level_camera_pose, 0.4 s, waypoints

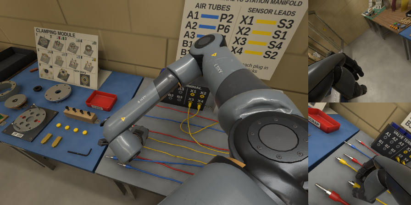R -76 587 296, -8 100 3, 31 -1 95, 23, tips 17 27 123, 25 66 124, 6 66 125, -13 40 67. L -542 104 -218, -1 100 0, 99 1 -14, 22, tips 16 -28 124, 25 -66 124, 6 -66 124, -13 -40 66. Base. Head -35 48. Camera 613, 0 74 67, 100 0 0
R481647324492600503531499595023t500500500i500500500m500500500r500500500 L365526196499600500599501486022t500500500i500500500m500500500r500500500 B500500500 E500500

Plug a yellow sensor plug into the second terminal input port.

R481650324492600503531499595023 Lr500500499
